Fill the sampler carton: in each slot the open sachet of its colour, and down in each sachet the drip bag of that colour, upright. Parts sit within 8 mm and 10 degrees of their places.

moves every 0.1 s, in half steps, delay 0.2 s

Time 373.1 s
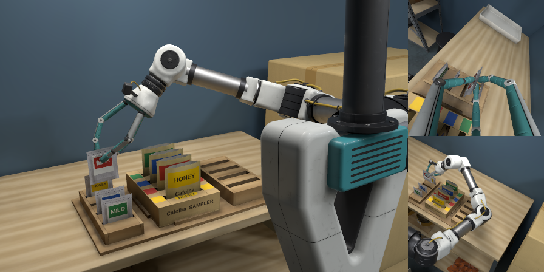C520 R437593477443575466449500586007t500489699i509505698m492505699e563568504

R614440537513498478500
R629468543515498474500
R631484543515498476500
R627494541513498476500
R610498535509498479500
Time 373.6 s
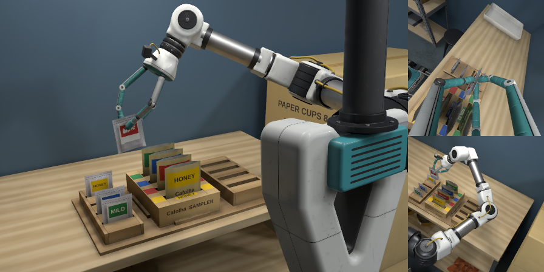C520 R455576484451582470448500586007t500489699i509505698m492505699e571555507

R584498527508498483500
R557498516
R529498506503498494500
hold
R502498498502500498500
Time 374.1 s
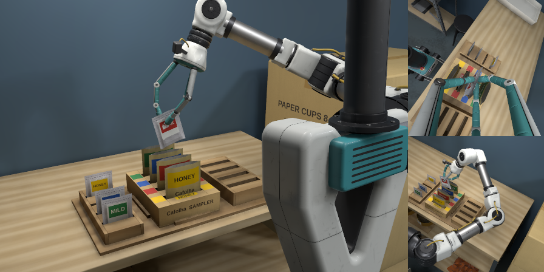C520 R477576491462589476448501585007t500489699i509505698m492505699e584551509

hold
hold
hold
hold
R508504483498496502500
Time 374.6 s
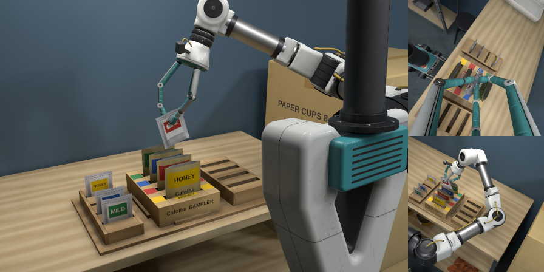C520 R478576492463590476447501585007t500489699i509505698m492505699e584550509

R514510470498494502500
R516518470
R511522476498496502500
R502530486e520518501
R497536490
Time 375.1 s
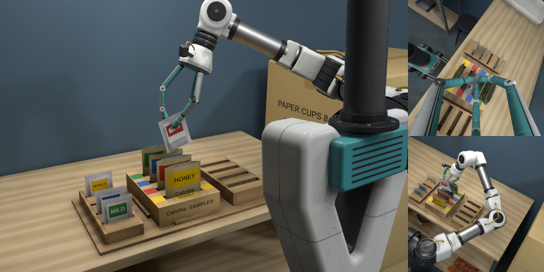C520 R480578488463589475445501584007t500489699i509505698m492505699e586552509

R488532489
R480524485
R475512483
R475506483500500502500
hold
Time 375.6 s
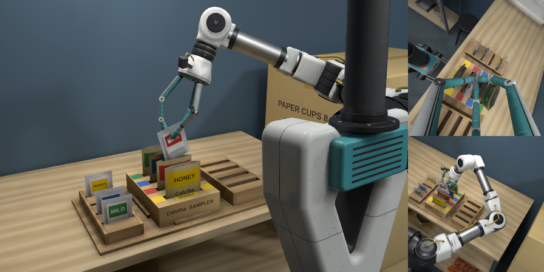C520 R479584486463589474445501583007t500489699i509505698m492505699e587555509

R491498491
R497498494
hold
hold
hold
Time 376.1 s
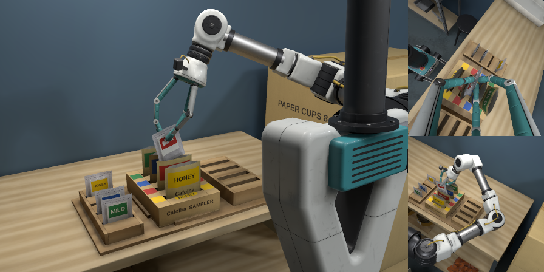C520 R476585485462589474445501583007t500489699i509505698m492505699e585555509

R508502503493500511500
R517508508487500522500
R524514513484500528500
R526518515482500531500
R524524513485498526500
R521528509487498520500
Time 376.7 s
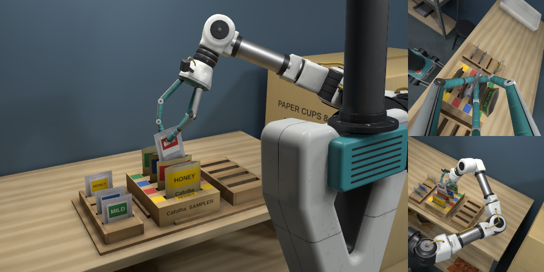C520 R478586486455584470445500583007t500489699i509505698m492505699e592561509

R513522506492500513500
hold
R502504498498500502500
hold
hold
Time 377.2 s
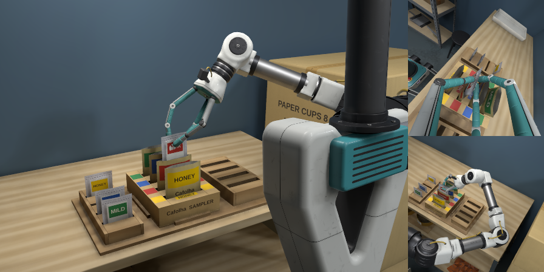C520 R481590488444574463444500583007t500489699i509505698m492505699e603571508

R500498498
R500506498
R500520498498500502500
R502530500
R502532500497500505500
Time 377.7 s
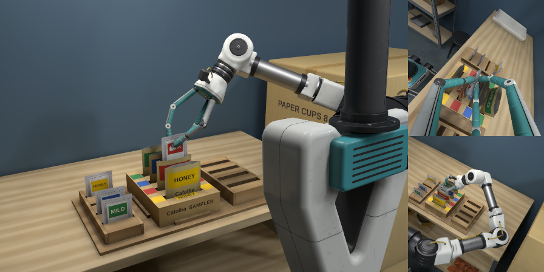C520 R481590488444574463444500583007t500489699i509505698m492505699e603571507

R502524500497500505500
hold
hold
hold
hold
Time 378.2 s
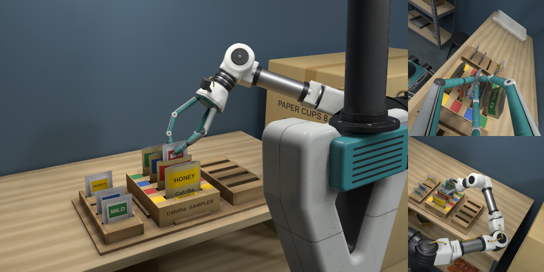C520 R481595488442572461444500583007t500489699i509505698m492505699e605575506

R500496498
R497492496t500498500i502501500m498501500
R480480485t500493501i506504501m493504501
R459468465t500490501i509505501m490505501
R433474437502502498500i508504501m492505501
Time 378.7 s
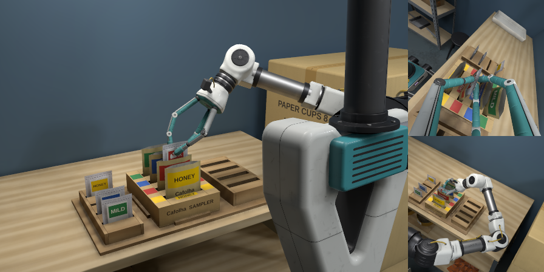C520 R481595488442572461444500583008t500489699i509505698m492505699e606575506

R413490411503506495500
R403506394503508495500e408484505
R400516387503508495500e401484501
R402520386503508495500
R406520390503506495500
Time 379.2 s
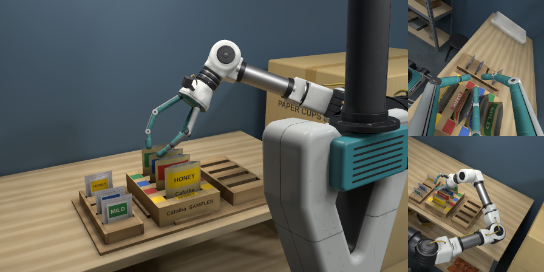C520 R469593477443573463446500584029t500479700i518510699m482511700e592572508

R423516408503506495500
R442512429
R466506458
hold
hold
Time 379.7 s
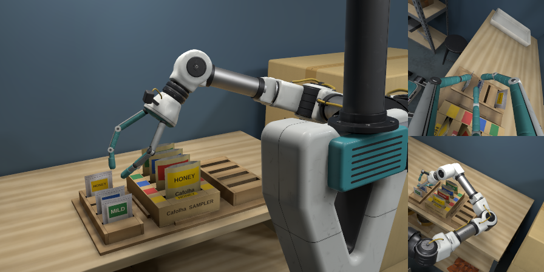C520 R452597458444576467450500586030t500479700i519510699m482511700e573569507

hold
hold
R499520496
R499544496
R499572496
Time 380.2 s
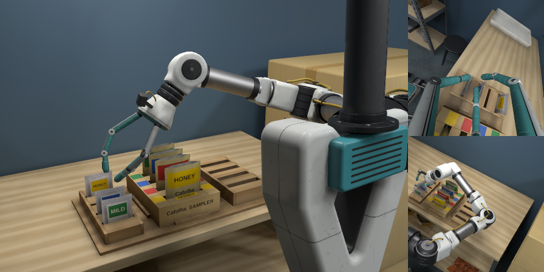C520 R450597455444576467450500587030t500479700i519510699m482511700e571569506

R500586498
R500584498
R500574498
R500548498
R499526496
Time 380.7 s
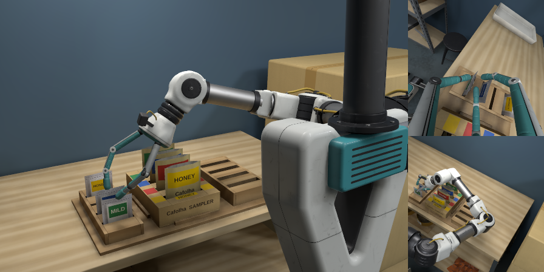C520 R450610455444576467450500587030t500479700i519510699m482511700e572576505

hold
hold
hold
hold
Rt500506500i495498500m505497500
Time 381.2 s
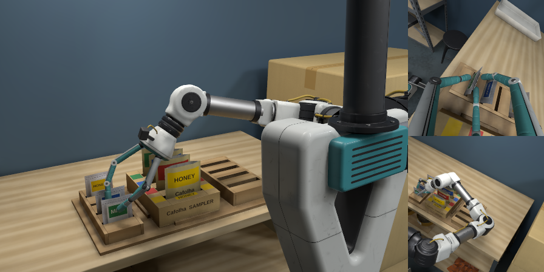C520 R450616455443576467450500587030t500479700i519510699m482511700e573580505

Rt500511500i490495500m509494500
Rt500502499i497498499m504498499
Rt500501500i499499500m501499500
Rt500503500i497498500m503498500
R500498498t500504500i497498500m503498500
Rt500501500i499500500m502499500
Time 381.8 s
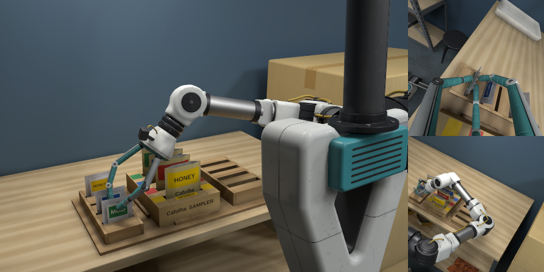C520 R450616455444576467450500587016t500485699i513507699m488507700e573580505

Rt500502499i498499499m503498499
R500488498
R500470498
R500442498
R499416496
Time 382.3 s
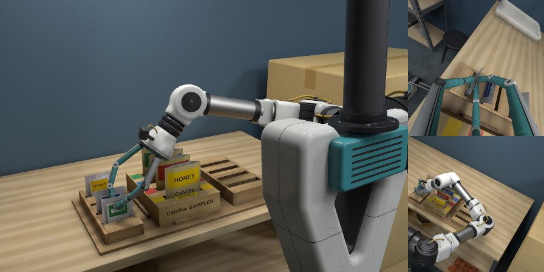C520 R450616455443576467450500587007t500489699i509505699m492505699e573580505

R499390496
R500374498
R501364506
R505362522
R512376545501500496500
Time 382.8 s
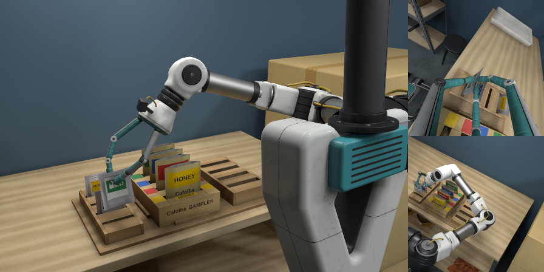C520 R450597456443576467450500587007t500490699i509505698m492505699e571571506

R518398574505498491500
R526426601508498485500
R530456619510498483500
R532478627510498483500
R534492631512496482500e514466502
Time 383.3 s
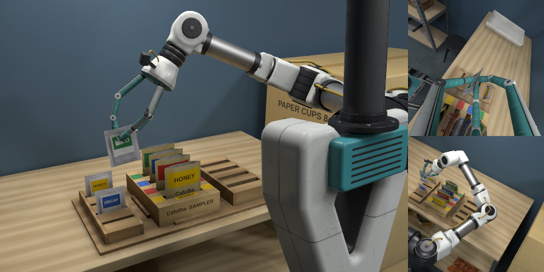C520 R453577468448579469449501586007t500490699i509505698m492504699e570558507

R534496633512496482500
R535498635512496482500
R532498627510498484500
R530498615508498485500
R525498595508498487500
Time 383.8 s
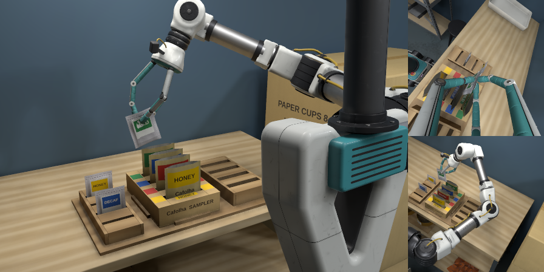C520 R461576495458587473447501585007t500490699i509505698m492504699e571551507

R518498570
R512498545505500493500
hold
hold
hold
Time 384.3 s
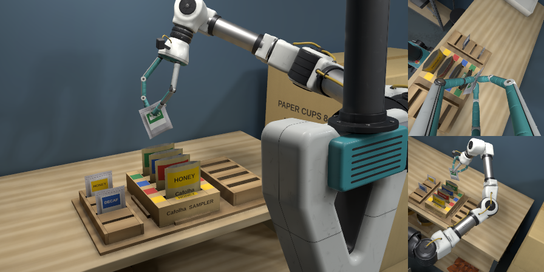C520 R465576512465590476447502585007t500490699i509505698m492504699e569546506

R498498498502500500500
hold
R499498494
R506504483498494502500
R510510472497488506500
R510516472497488506500
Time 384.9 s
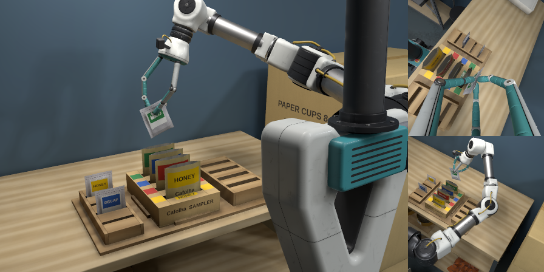C520 R465576513465591477447501585007t500490699i509505698m492504699e569545506

R507520477499490504500
R502528486
R496534488
R488532489
R482524484
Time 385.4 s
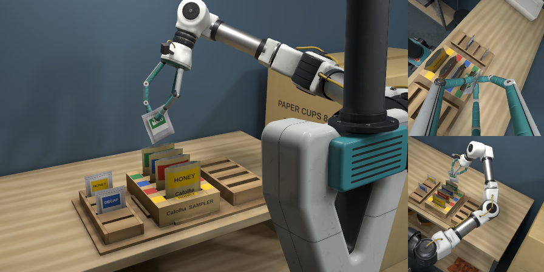C520 R467579509464590473441501581007t500490699i509505698m492504699e572549507

R475514483
R475506483498500502500
R482500488
hold
hold
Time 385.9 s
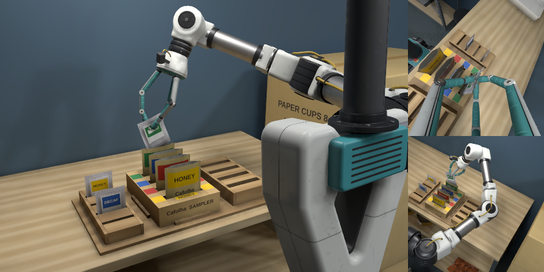C520 R464584507464589473441501581007t500490699i509505698m492504699e570552507

hold
R499498496
hold
hold
R501498496500504500500
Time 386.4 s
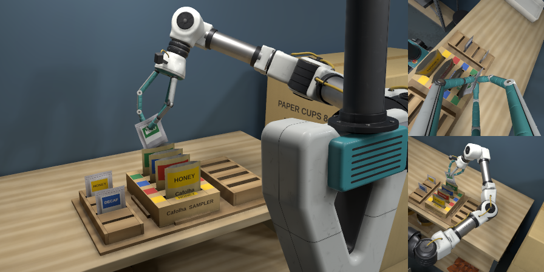C520 R462584506463589472441501581007t500490699i509505698m492504699e570553507

R504500497498508502500
R510502499495508509500
R515506504492506517500
R519510507489502524500
R523516509485502526500
R523522509487500524500
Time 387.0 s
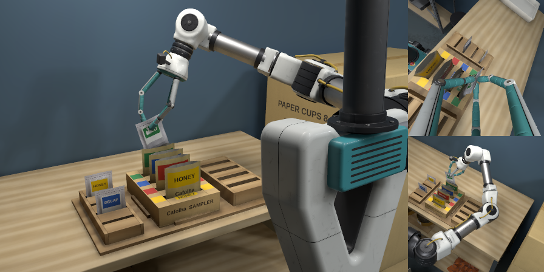C520 R463585507459587472444500583007t500490699i509505698m492504699e574555508

R523528509489500522500
R517522506
R508514501
R502502498498500502500
hold
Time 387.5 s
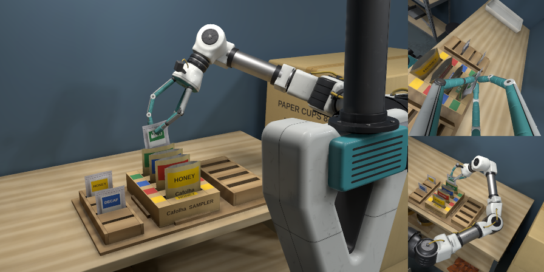C520 R467589509446577466445498583007t500490699i509505698m492504699e585566509

hold
hold
R502514498500500502500
R502530498499500504500
R504538497499500506500
